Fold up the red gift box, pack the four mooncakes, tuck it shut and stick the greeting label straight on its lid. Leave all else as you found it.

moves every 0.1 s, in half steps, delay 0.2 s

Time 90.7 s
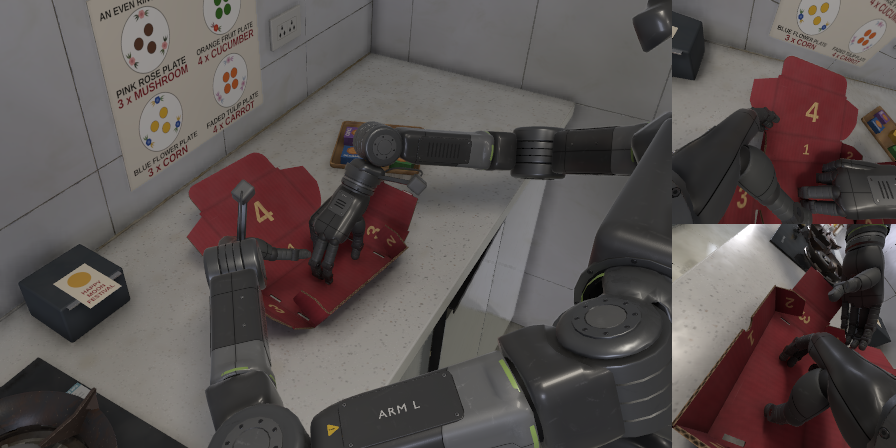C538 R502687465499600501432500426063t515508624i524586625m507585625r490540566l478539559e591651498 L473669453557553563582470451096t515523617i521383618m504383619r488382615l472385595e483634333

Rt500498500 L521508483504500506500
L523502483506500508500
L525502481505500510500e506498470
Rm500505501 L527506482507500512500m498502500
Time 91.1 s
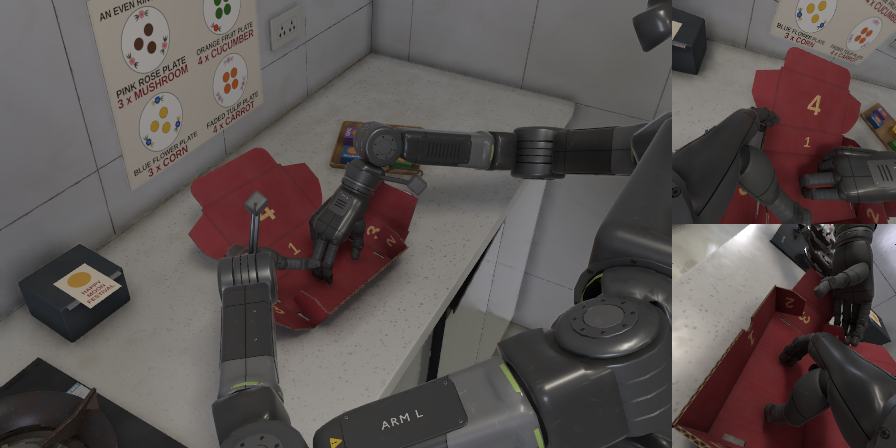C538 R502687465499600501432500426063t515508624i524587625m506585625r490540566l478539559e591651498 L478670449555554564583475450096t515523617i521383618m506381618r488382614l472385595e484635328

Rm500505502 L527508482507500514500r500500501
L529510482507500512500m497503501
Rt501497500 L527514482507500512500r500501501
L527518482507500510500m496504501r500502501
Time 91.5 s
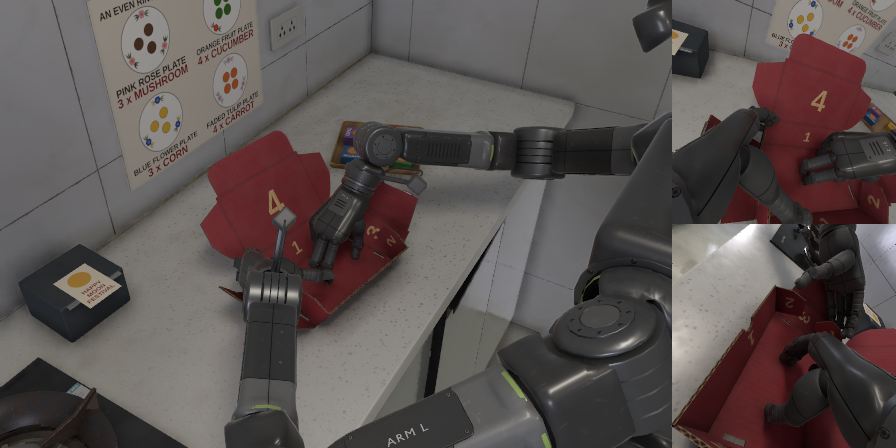C538 R502687465499600501432500426063t515508624i524587625m506586625r490540566l478539559e591651498 L483671445549555567585487449096t515523617i521383618m506381618r487380614l472385595e486637322

Ri500499501 L525522483507500512500m496504501r500503501
Rm499506502 L521526485509500515500m495504501
L517528491511500517500
Ri500499500 L508528496513500523500r501503501
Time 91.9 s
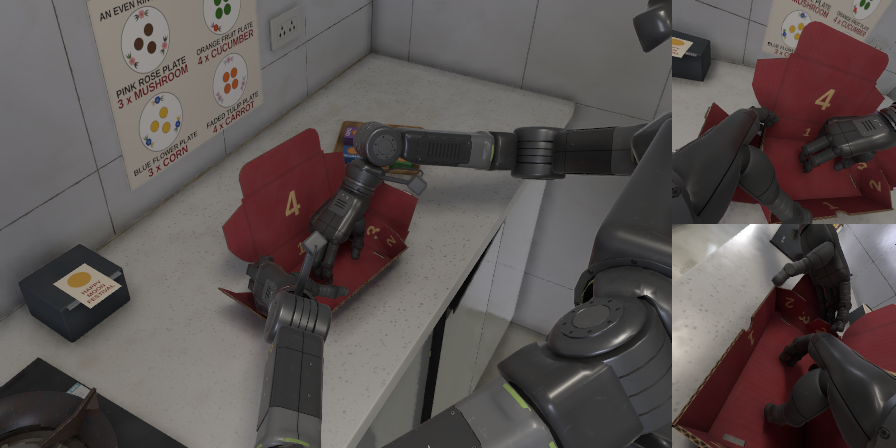C538 R502687465499600500432499426063t515508624i524587626m506586625r490540566l478539559e591651498 L488674441543556571586500448096t515523616i521383618m505382618r487381615l472385595e491643316

L502528502513498525500m495503501
Rt501496501 L498522504509498515500r501503501
Lm495504502
Rm500507501
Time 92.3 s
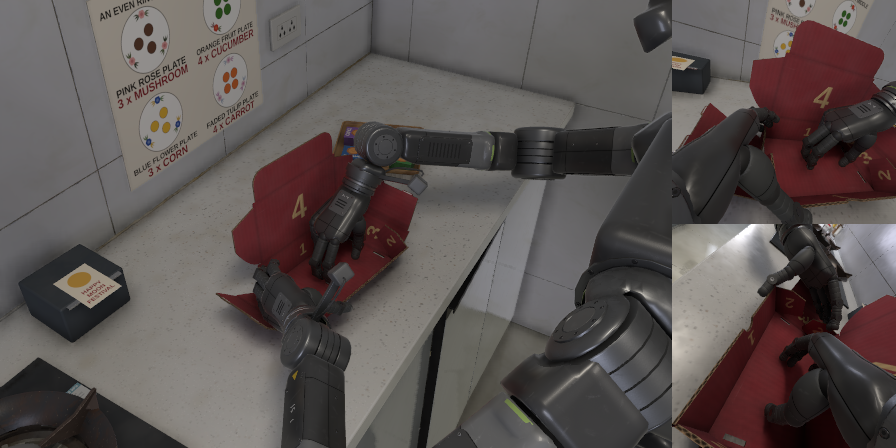C538 R502687465498600500432499426063t515508624i523587626m506586625r490540566l478539559e591651498 L489678441534555576584519449096t515524616i521383618m505382618r487382615l472385595e497653314

Lr502502501
Lm495503501
Rt501495499 L496510504498500498500i500506504m498507504r501505504l500505504
L494510504i500511506m499511506r501510506l500510507
Ri500498499 L492510506498500498500t499493503i500503501m499502500r501506503l500505503
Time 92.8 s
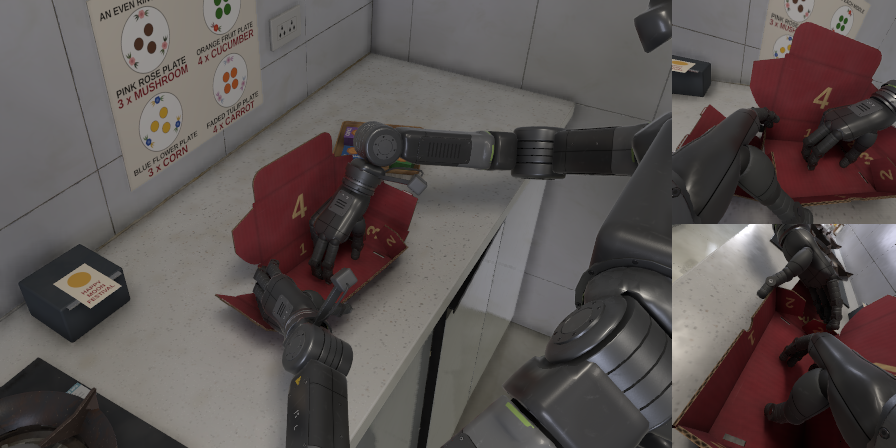C538 R502687465499600501432500427063t515509625i524587626m506586625r490540566l478539559e591651498 L489678441533555577584519450096t516524616i521383618m505383619r487382615l472385595e498653314

Rt502495500 L492512506498498500500
R506534504m500508501 L492512506500498500500t498491504i500499499m498501499r500505502l500501501
Rt502494500 L490512503500500500500t498493503
Ri501498501m500508502 L490512505500500500500
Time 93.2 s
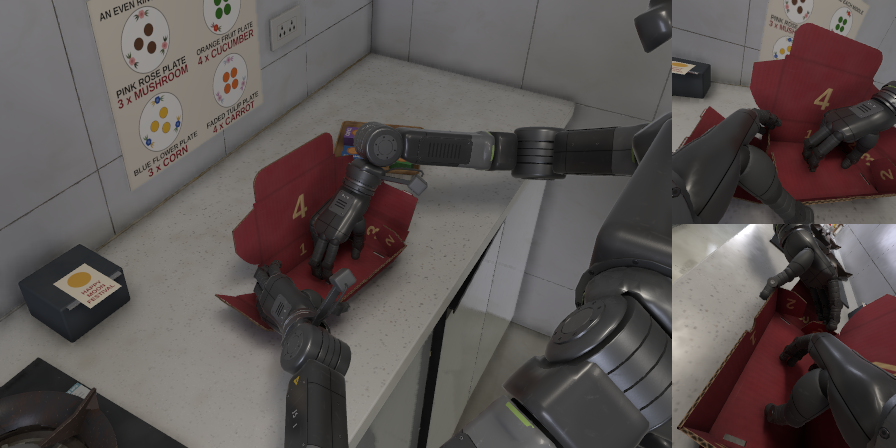C538 R502687465499600501432500427063t515508624i524586625m506586625r490540566l478539559e591651498 L488678441532555577584521450096t518520618i521388620m506385620r487386618l472392599e498654314

L490512505t497496501
L490512505500500500500
Rm500508502 L488512505
Li500501500m497502501
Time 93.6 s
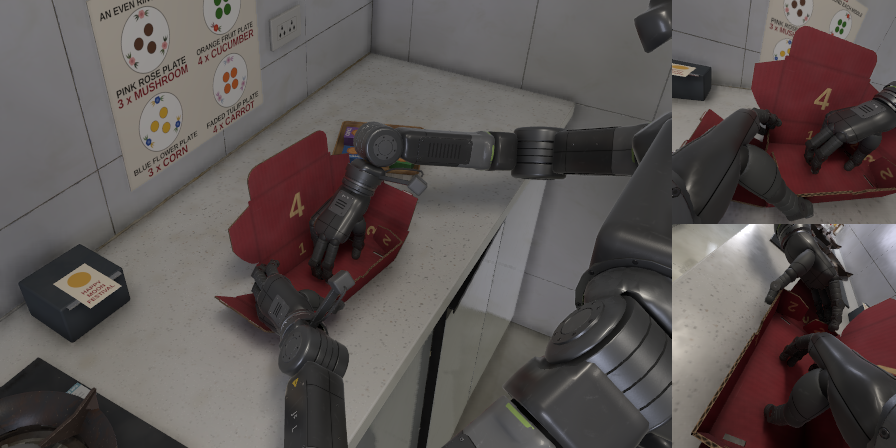C538 R502687465499600501432500427064t515507624i524586625m506586625r490540566l478539559e591651498 L487678441532554578584522450096t518516620i521390621m507387621r487388619l472394601e498654314

hold
L496512502498500498500
Rm500509502
Rt501495501 L494510504i500500501
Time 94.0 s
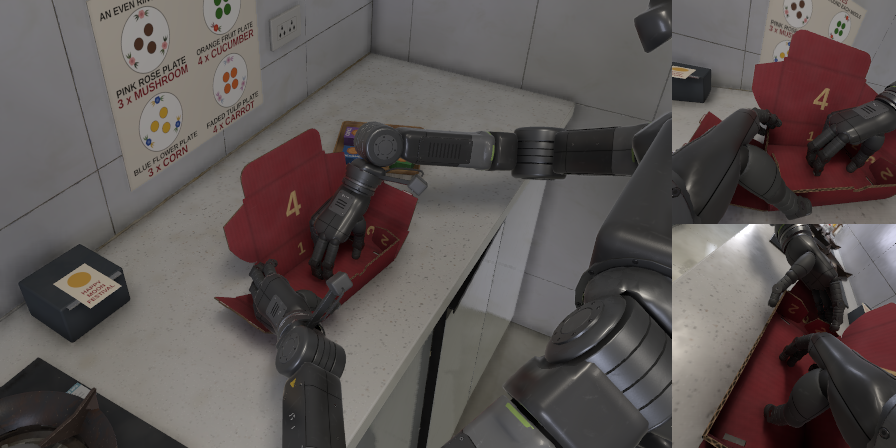C538 R502687465499600501432500427064t515507624i524586625m506586625r490540566l478539559e591651498 L486678442531554578583524450096t517514621i521391621m508386621r487389619l472394601e498654315

Ri500498501
L496510504
Lt498498501i500501500m496504501r501504502l500501501
Ri500498500
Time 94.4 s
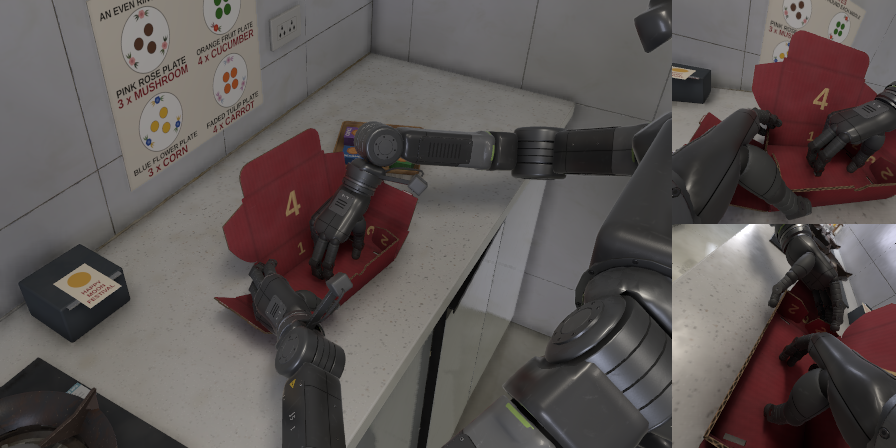C538 R502687465499600501432500427064t515508625i524586626m506586625r490540566l478539559e591651498 L486678442531554578583524450096t517514621i521391622m508386621r487389619l472394601e498654315

Rt501495499 L496512502496498494500i500501500m496504502
L496512502494498494500t499497501i500501501
L498514502494500494500t499496501i500502501m496504502r500505502
L498514502494500494500t499494501i500503501m496505501l500501500
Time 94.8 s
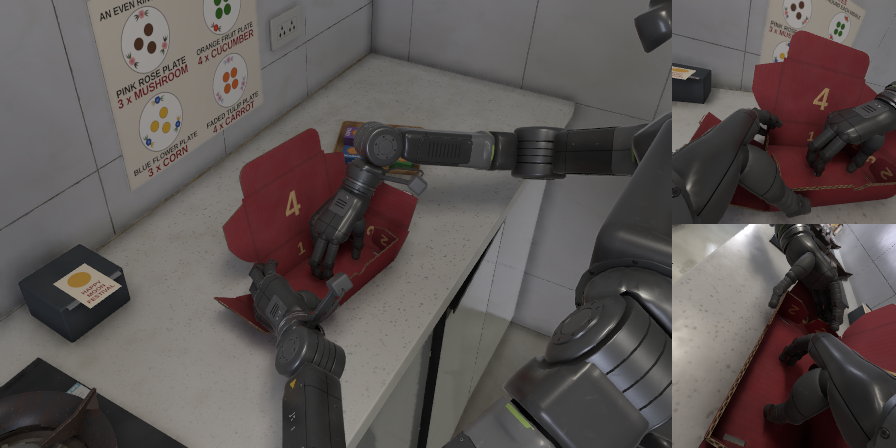C538 R502687465499600501432500427064t515507625i524586626m506587626r490540566l478539559e591651498 L486678442531554578583524450096t516512622i521392622m508387621r487389620l472395602e498654315

Ri500499499 Lt499494502i500504501m496506502r500506501l500501501
Lt499494502i500503501m495506502
Rt501496500m499507501 Lt500493502i500503501
Ri500501500 Lt500488503i500506503m495509503r501508501l500503502
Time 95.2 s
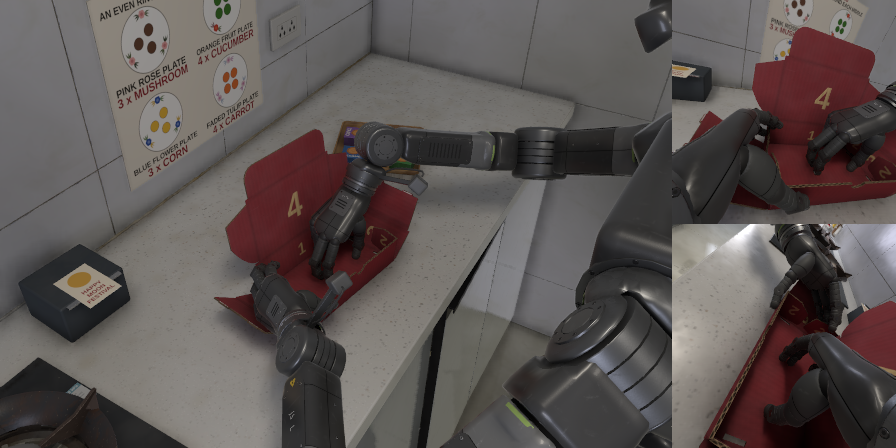C538 R502687465498600501432499427064t515507624i524585625m506587625r490540566l478539559e591651499 L486678441532555577583523450096t516509623i521396623m509389622r487391620l472396603e498653315

Lt500487503i500506503
Rm500506502 Lt500482503i500511502m495514502r501510501l501505503
Ri500502501 Lt500483502i500510501r501510501l501505503
Lt499483502i500507501m496510501r501509501
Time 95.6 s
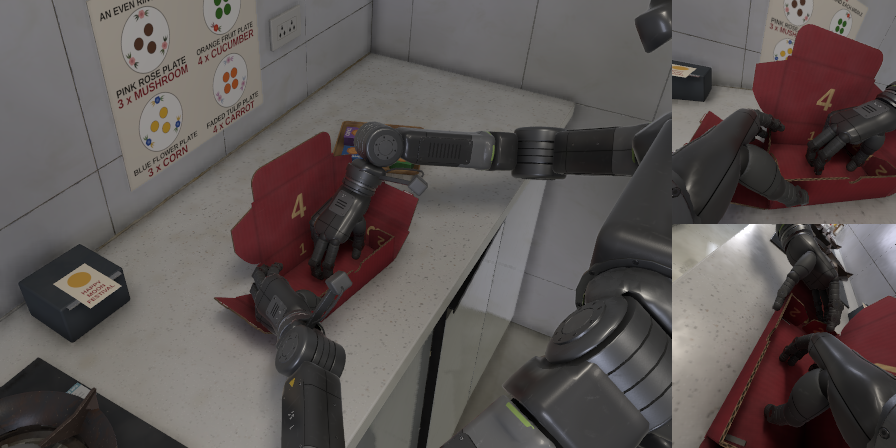C538 R502687465499600501432500427064t515507624i524585625m506588625r490540566l478539559e591651498 L486678441532555577583522450089t516502625i521402626m509395625r487395620l472399604e497653314

R506530506t501500500i500498500m500502501 Lt499488501i500501500m496506501r501508501l500503501
R511496515t500508500i500492500m500493500 L496512506t499493501i500497500m496505501
R521454525t500512500i500488500m500488500 L498512504t499496500i500495499m496503500
R526414536t500512500i500488500m501488500 L500512502t499498500i500495499m496502500
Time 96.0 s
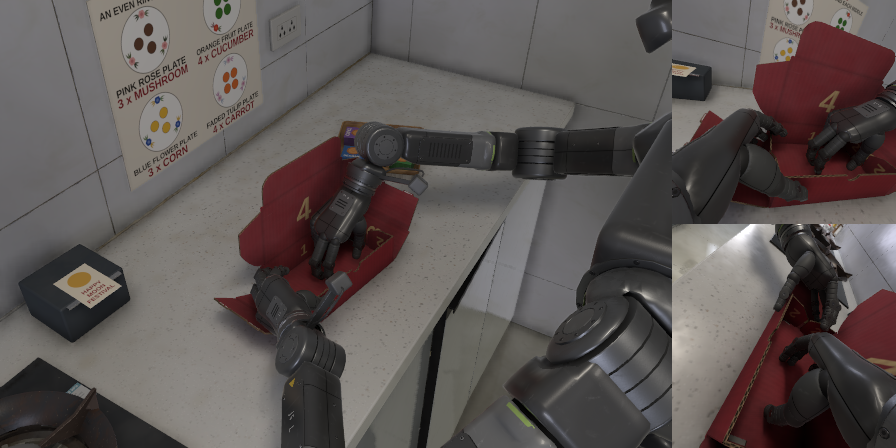C538 R502687465499600501432500427065t515507624i524585625m506589625r490540566l478539559e591651499 L486678441532555577583522449080t516501626i521410627m508400625r486399620l473407608e497653314

R534396540500502498500t500510500i500495500m500489500 Lt499500500i500496499l499497499
R541402545t500502500i500496500m500495500 Lt499501500i500497499
R545410551498500500500t500502500m500495500
R554440561494500504500t500502500 Lt499501500m496502501
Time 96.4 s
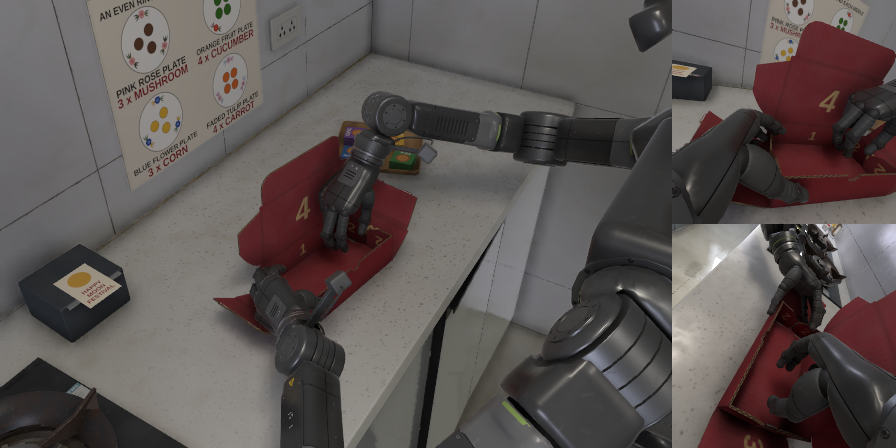C538 R508671473501600502431502427037t515521624i524572625m506574625r490540566l478539559e595643505 L486678441532555577584522450085t516503625i521404626m508400625r486400620l473407608e498653314

R566470574492500508500t501515497i499493499m500492498r500501498l501500499 Li500498500
R575498583489500511500t500502500i501500500m500499500r500501500l501500500 Lt499500500
R575506585487500511500i500502500r500500501e597502518
R575512585485500511500e591500511 Lt499496500i500501500
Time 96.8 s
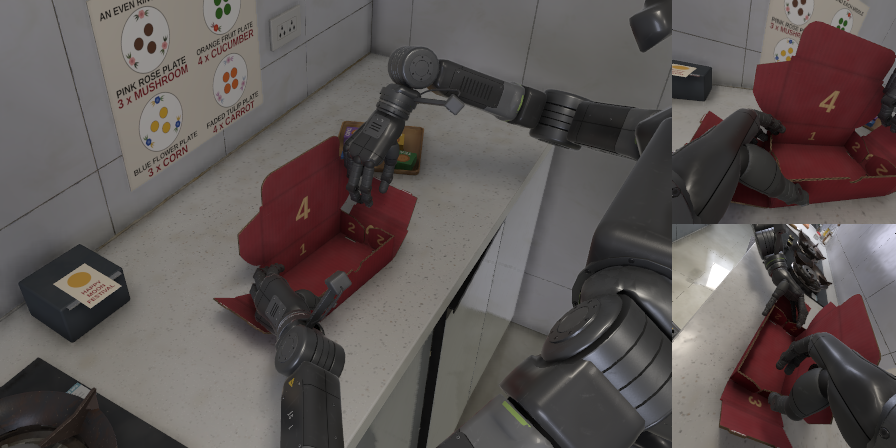C538 R520660486497600497431496427024t516528623i523567625m506568624r490541565l479539559e610641511 L486678441532555577584522450089t516505625i521402626m508399625r486400620l472405607e498653314

R571514582485500511500i500501500e584500505 Lt499495501i500502500m496503500
R558528566489500509500
R539544544494500508500 Lt500497500
R515558517 Lt500498500i500499500
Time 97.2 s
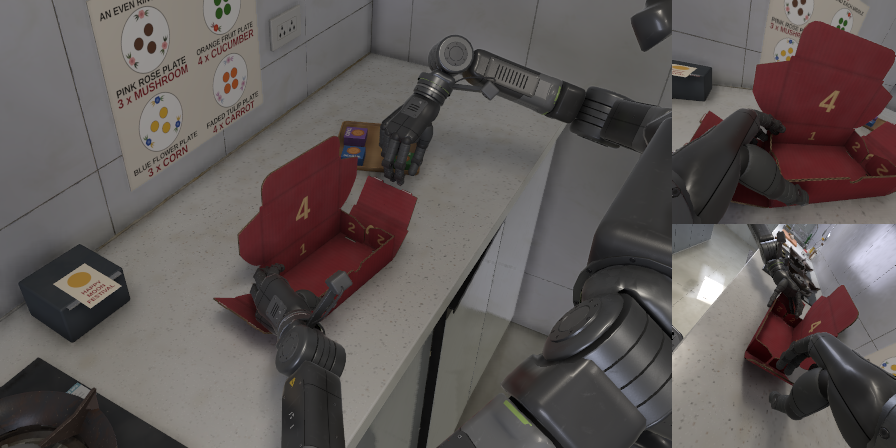C538 R535663503488598487432483428032t515524624i524570625m506570625r490540566l479539559e627641512 L486678441532555577584522450088t515504625i521404626m508399625r486400620l472405607e498653314

R498562500498500500500 Lt500499500
R492544494 Lt499500500m496502500
Li500499499
hold
